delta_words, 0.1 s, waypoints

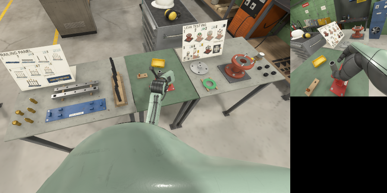R 110 677 581, -27 71 65, 92 0 39, 23, tips 20 27 149, 20 85 150, 8 52 90, -13 49 80. Base. Camera 1737, 0 86 52, 100 0 0

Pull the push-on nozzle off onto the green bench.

R left 8 down 18 away 15 cw 1 open 1t500499500i500500500m500500500r500500500 B499500500
